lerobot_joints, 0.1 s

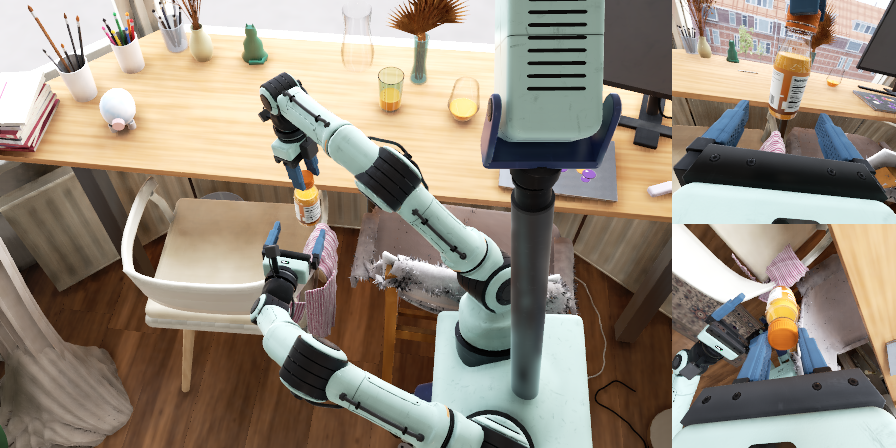R joints -37 34 -88 74 24 91 163, 331 -369 238, -16 8 -98, -45 -89 0, 40. L joints -23 61 9 84 87 49 32, 343 -304 116, -8 -99 -11, -100 9 0, 94. Torso joints 247. Camera 89 533 1341, 12 -58 -81, -99 -15 -4
{"right_j1.pos": -36.8, "right_j2.pos": 34.0, "right_j3.pos": -88.0, "right_j4.pos": 73.9, "right_j5.pos": 23.8, "right_j6.pos": 91.3, "right_j7.pos": 162.8, "right_grip.pos": 42, "left_j1.pos": -22.5, "left_j2.pos": 61.4, "left_j3.pos": 9.0, "left_j4.pos": 83.8, "left_j5.pos": 86.9, "left_j6.pos": 49.0, "left_j7.pos": 31.9, "left_grip.pos": 100, "t1.pos": 247.1}

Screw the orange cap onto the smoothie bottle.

{"right_j1.pos": -28.4, "right_j2.pos": 31.8, "right_j3.pos": -83.6, "right_j4.pos": 70.7, "right_j5.pos": 19.9, "right_j6.pos": 90.3, "right_j7.pos": 145.5, "right_grip.pos": 0, "left_j1.pos": -24.2, "left_j2.pos": 52.6, "left_j3.pos": 4.4, "left_j4.pos": 90.7, "left_j5.pos": 81.0, "left_j6.pos": 46.0, "left_j7.pos": 38.6, "left_grip.pos": 100, "t1.pos": 246.9}
